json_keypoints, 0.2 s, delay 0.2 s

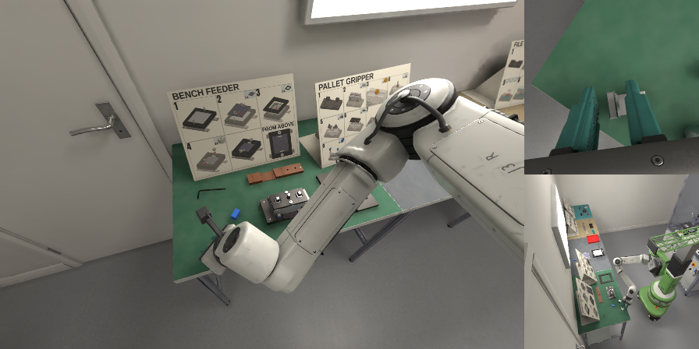R 729 223 53, 47 34 -82, 58 -81 0, 29. Base. Head -22 50. Camera 513 167 569, 59 -23 -77, -37 -93 0
{"arm": {"points": [673.1, 182.3, 151.3, 714.8, 242.7, 53.2, 743.4, 202.7, 53.1]}, "base": [0.0, 0.0, 0.000], "head": [-0.377, 0.881]}

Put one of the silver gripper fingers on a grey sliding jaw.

{"arm": {"points": [673.1, 182.2, 151.3, 723.3, 230.8, 53.2, 734.9, 214.6, 53.2]}, "head": [-0.379, 0.879]}
